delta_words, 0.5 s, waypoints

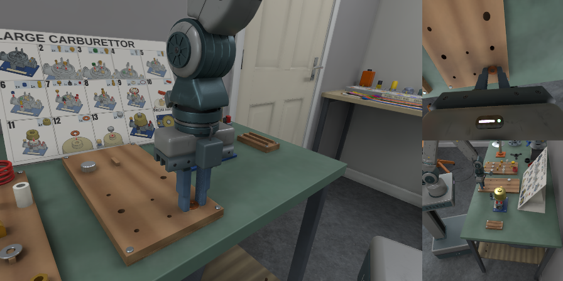R -13 231 334, 0 100 0, 81 0 59, 21. Camera 243, 3 36 93, 100 -7 0

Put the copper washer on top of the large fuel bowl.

R right 1 up 40 away 20 tipaway 0 close 3
